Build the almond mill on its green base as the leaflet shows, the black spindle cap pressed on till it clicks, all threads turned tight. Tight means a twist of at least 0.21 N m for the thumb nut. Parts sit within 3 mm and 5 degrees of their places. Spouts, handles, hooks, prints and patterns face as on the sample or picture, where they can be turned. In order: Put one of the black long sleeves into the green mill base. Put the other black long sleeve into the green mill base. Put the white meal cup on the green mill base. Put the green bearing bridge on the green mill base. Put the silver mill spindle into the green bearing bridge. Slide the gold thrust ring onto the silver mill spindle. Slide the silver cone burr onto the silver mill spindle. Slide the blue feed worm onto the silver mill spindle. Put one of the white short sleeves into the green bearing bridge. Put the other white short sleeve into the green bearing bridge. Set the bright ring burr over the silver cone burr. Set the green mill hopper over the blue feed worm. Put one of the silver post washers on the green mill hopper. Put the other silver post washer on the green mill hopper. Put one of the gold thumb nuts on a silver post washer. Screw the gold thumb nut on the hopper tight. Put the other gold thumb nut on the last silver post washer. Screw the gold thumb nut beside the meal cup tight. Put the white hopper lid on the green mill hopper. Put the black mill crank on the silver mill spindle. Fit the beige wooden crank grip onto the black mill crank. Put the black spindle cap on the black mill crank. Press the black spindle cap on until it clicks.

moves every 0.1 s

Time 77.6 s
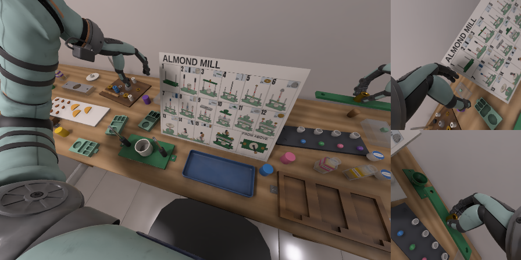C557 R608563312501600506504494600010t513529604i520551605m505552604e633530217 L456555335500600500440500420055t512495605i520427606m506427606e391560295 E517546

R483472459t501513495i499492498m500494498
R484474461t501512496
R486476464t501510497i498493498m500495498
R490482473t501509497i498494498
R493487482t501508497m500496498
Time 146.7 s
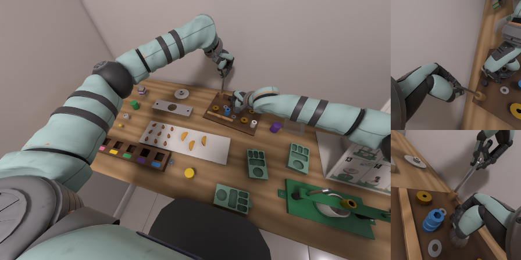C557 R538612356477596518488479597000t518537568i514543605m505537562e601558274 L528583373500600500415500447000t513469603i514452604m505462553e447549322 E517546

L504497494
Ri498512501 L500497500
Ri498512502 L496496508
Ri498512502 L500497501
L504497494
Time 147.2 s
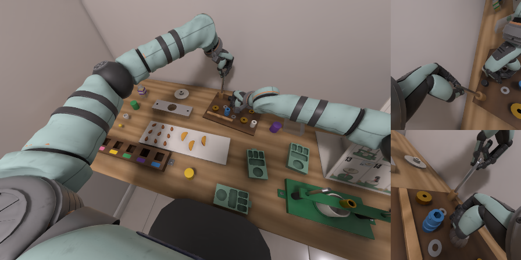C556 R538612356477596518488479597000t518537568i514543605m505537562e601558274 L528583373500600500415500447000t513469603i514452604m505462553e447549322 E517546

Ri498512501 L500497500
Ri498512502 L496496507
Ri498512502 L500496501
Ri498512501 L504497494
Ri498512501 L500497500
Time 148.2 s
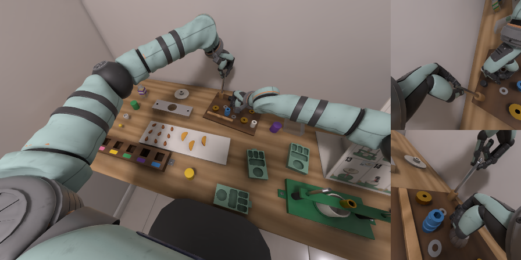C557 R538612356478596518488479597000t518537568i514543605m505537562e601558274 L528583373500600500415500447000t513468603i514452604m505462553e447549322 E517546

L498497505
Ri498512501 L501497498
Ri498512501 L501497498
Ri498512501
Ri498512501
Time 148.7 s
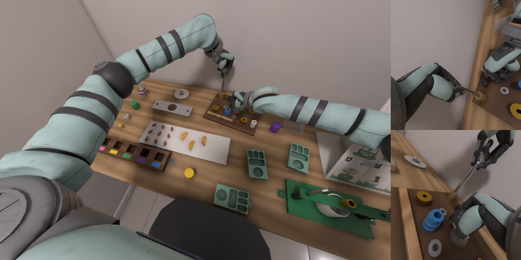C557 R538612356477596518488479597000t518537568i514543605m505537562e601558274 L528583373500600500415500447000t513469603i514452604m505462553e447549322 E517546

Ri498512501
Ri498512501
Ri498511501
Ri498511501
Ri498511501
Ri498511501
L500499500
L500501500t503481492i504519491
Ri498511501 L500501501t501493498i501507498
Ri498511501 L500501501t500501500i500499500
Ri498511501 Lt500501500i500499500
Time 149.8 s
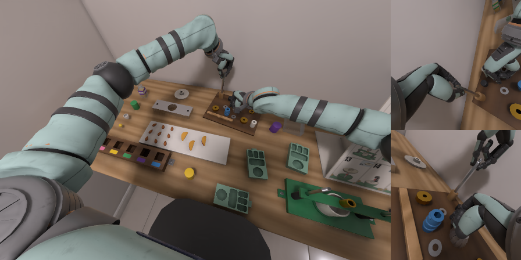C556 R538612356477596518488479597000t518537568i514543605m505537562e601558274 L528584373500600500415500447001t513470604i513451604m505462553e447549323 E517546

R501516500i498511501 Lt500502500i500498500
Ri498511501
Ri498511501
Ri498510501
Ri498510501 Li500500499
Ri498510501
Ri498510501
Ri498510501 L501501502t500503501i499498501m500501509
Ri498510501 L501504502t500499500i500498501
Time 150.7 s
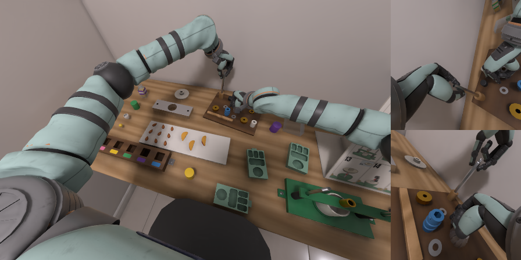C556 R538612356477596518488479597000t518537568i514543605m505537562e601558274 L528584373500600500415500447004t513472604i513448604m505463554e447549323 E517546

Ri498509501 L501508502t501494498i501504499m500501506
L500510502t500502501i500500501m500500502
L500510502t500504501m500500502
L501507502t500505501
Ri499509501
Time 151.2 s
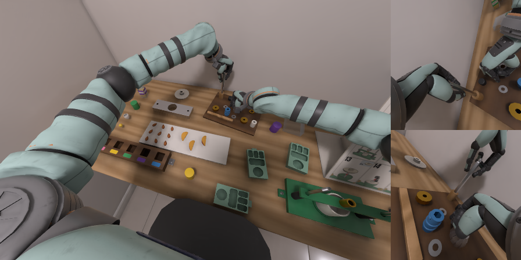C556 R538612356477596518488479597000t518537568i514543605m505537562e601558274 L528588374500600500415500447006t513474605i513447605m506464562e448552322 E517546

Ri499509501 Lt500501500
Ri499509501 Lm499499501
Ri498509501
R500516500i498509501
Ri498509501 L500501501499500501500t500497500i500503500
Ri498509501 Lt500495500i500505500
L500500501500500500500t500495500i500506500m501500500
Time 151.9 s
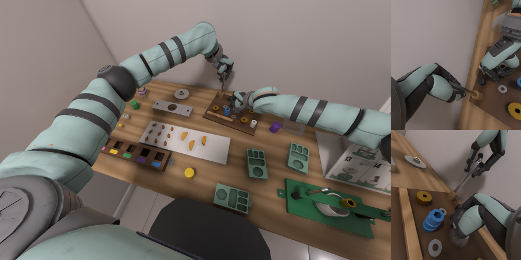C556 R538612356477596518488479597000t518537568i514543605m505537562e601558274 L528588373499600500415499447004t513472605i513450606m505463563e448551322 E517546

Ri499509501 Lt500495500i501506500
Ri499509501 Li501505500
Ri499508501 Lt501489496i502512495m500501498
Ri498508501 Lt502478490i504522488m500500497
Lt502478490i504522488
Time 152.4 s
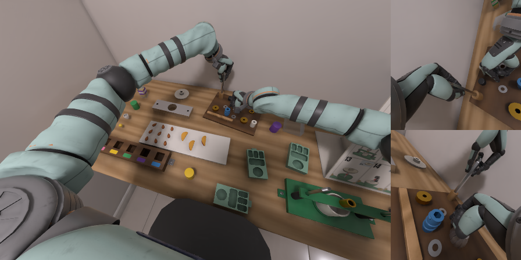C556 R538612356477596518488479597000t518537568i514543605m505537562e601558274 L528588373500600500415500447000t513470604i514453605m505463561e448551322 E517546

Lt502477490i504522489m500500497
Lm500500497
hold
Lm500500497
Lt502481492i503520491
Lt503478490i504523489m500500497
hold
Lm500500498
L500499501m500500498
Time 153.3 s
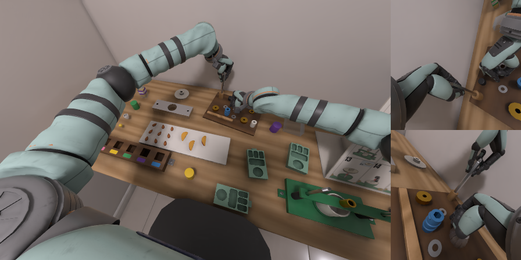C556 R538612356477596518488479597000t518537568i514543605m505537562e601558274 L528588373500600500415500447000t513469604i513453605m505463555e448551322 E517546

L500497501
L501495501
L501494501t503475489i505526487m500500499
Ri498509501 Lt503472486i506528484
L500495501t504469484i507530482
Ri498510501
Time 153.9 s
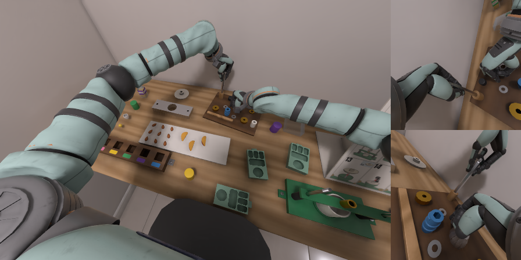C557 R538612356477596518488479597000t518537568i514542605m505537562e601558274 L528587373500600500415500447000t513470604i513453606m506463553e447551322 E517546

Ri498510501
Ri498510501
Ri498510501
Ri498510501
Ri498510501
Ri498510501
Ri498510501 L498496503
Ri498510501 L498496505
Ri498510501 L501496499e501495501
Ri498510501 L504497493
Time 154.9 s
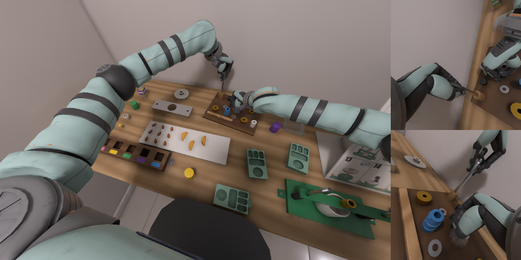C557 R538612356477596518488479597000t518537568i514543605m505537562e601558274 L528587373500600500415500447000t514470604i514453606m506463553e447550322 E517546

Ri498510501 L501497500
Ri498510501 L497497507
L501497500
Ri498510501 L504497493
Ri498510501 L500497500
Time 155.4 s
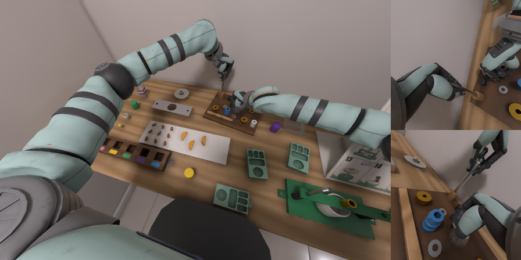C557 R538612356477596518488479597000t518537568i514542605m505537562e601558274 L528587372500600500415500447000t513469604i513453606m506463553e447550322 E517546

L497496507
L501496500
L504497494
Ri498510501 L500497500
L497496506
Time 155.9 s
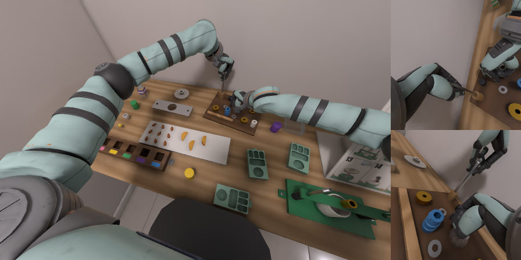C557 R538612356478596518488479597000t518537568i514542605m505537562e602558274 L528587373500600500415500447000t513469604i513453606m506463553e447550322 E517546

L501497500
L504497494
L500496500
Ri498511501 L497496507
Ri498511501 L501497501
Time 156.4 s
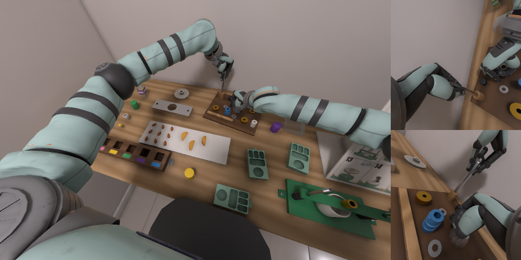C557 R538612356477596518488479597000t518537568i514543605m505537562e601558274 L528587374500600500415500447000t514469604i513453606m506463553e447550322 E517546

Ri498511501 L504497494
Ri498510501 L500496500
Ri498511501 L497496506
Ri498511501 L501497500
Ri498511501 L504497494
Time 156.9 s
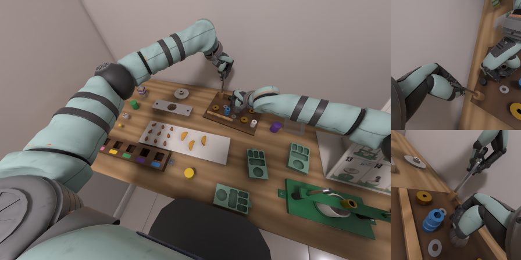C557 R538612356477596518488479597000t518537568i514543605m505537562e601558274 L528587373500600500415500447000t514469604i513453606m506463553e447550322 E517546

Ri498510501 L500496500
Ri498511501 L497496507
Ri498511501 L501497501
Ri498511501 L504496494
Ri498510501 L500496500
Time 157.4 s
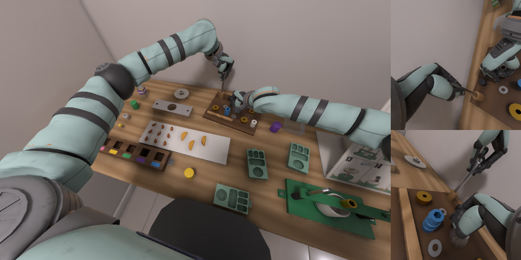C557 R538612356477596518488479597000t518537568i514543605m505537562e601558274 L528587373500600500415500447000t513469604i513453606m506463553e447550322 E517546

L497497507
R501515499i498511501 L501497500
Ri498510501 L504496493
L500497500
L497496507
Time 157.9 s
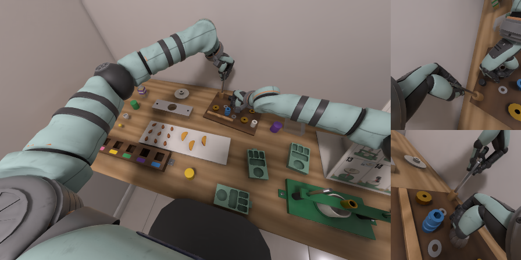C557 R538612356477596518488479597000t518537568i514542605m505537562e602557273 L528586373500600500415500447000t513469604i513453606m506463553e448550322 E517546

L501496501
L504497494
L500497500
L497496506
L501496500
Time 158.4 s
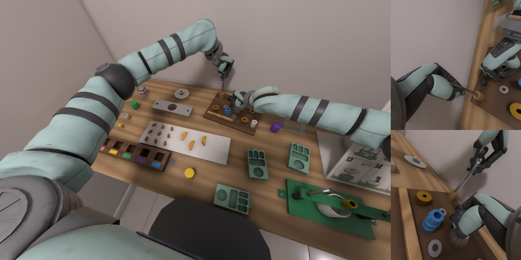C557 R538612356477596518488479597000t518537568i514543605m505537562e602557274 L528586373500600500415500447000t514469604i513453606m506463553e448550322 E517546

L504496494
L500496500
L497496507
L501497500
L504496494
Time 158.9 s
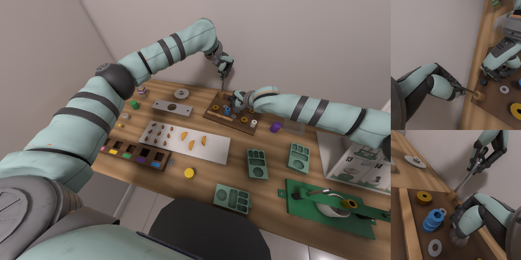C557 R538612356477596518488479597000t518537568i514543605m505537562e601558274 L528586373500600500415500447000t513469604i513453606m506463553e447550322 E517546

L500496500
L497496507
L501496500
L504496493
Ri499510501 L500497500
